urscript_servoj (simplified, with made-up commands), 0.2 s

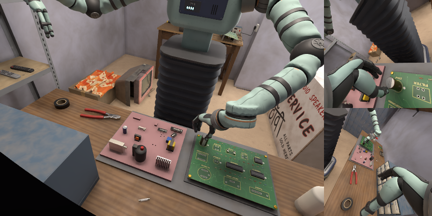R joints 19 58 24 82 136 -136 -9, 399 -500 322, 0 0 -100, 51 86 0, 81, tips 13 -10 103, 18 89 104, 3 90 105. L joints 59 39 -78 68 137 -80 -79, 424 137 84, 0 0 -100, 62 78 0, 34, tips 13 -16 105, 20 -63 106, 5 -62 105. Torso joints 343. Camera 888 86 525, -76 -18 -62, -32 94 11
right: servoj([0.3372, 1.0103, 0.4190, 1.4319, 2.3804, -2.3736, -0.1646])
right: rq_move(0)
right: set_thumb([0.013, -0.010, 0.103])
right: set_index([0.018, 0.089, 0.104])
right: set_middle([0.003, 0.090, 0.105])
left: servoj([1.0264, 0.6764, -1.3637, 1.1945, 2.3953, -1.4005, -1.3723])
left: rq_move(148)
left: set_thumb([0.013, -0.016, 0.105])
left: set_index([0.020, -0.063, 0.106])
left: set_middle([0.005, -0.062, 0.105])
set_torso([0.343])

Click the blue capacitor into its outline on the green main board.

right: servoj([0.3377, 1.0119, 0.4188, 1.4320, 2.3819, -2.3736, -0.1636])
left: servoj([1.0344, 0.6726, -1.3858, 1.2449, 2.3388, -1.1975, -1.2377])
left: set_index([0.021, -0.063, 0.106])
